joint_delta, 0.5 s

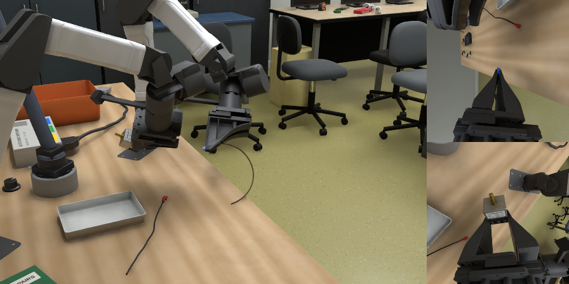R joints 59 25 86 56 57 42, 162 101 908, -36 44 -82, -26 80 54, 34. L joints -5 -6 138 26 36 35, 309 168 891, 28 -79 -55, -33 46 -83, 5. Camera 743 -755 1332, -38 84 -39, 91 41 0

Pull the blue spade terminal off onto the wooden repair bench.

R497433560503574437490 L558504471577589480495
